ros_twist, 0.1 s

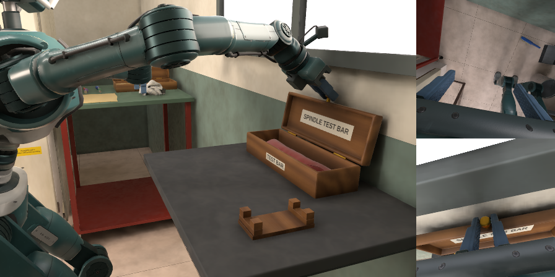R 719 -305 183, 76 -4 -64, -5 -100 0, 21. L 408 408 122, 0 0 -100, 0 -100 0, 110. Base. Camera 112 -974 328, 38 88 -29, 92 -39 -1

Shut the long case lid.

right_twist: {linear: {x: -0.003, y: -0.001, z: 0.002}, angular: {x: 0.00, y: 0.00, z: 0.00}}
right_gripper: {position: 0.017}
left_twist: {linear: {x: 0.000, y: 0.000, z: 0.000}, angular: {x: 0.00, y: 0.00, z: 0.00}}
left_gripper: {position: 0.110}
cmd_vel: {linear: {x: 0.000, y: 0.000}, angular: {z: 0.00}}
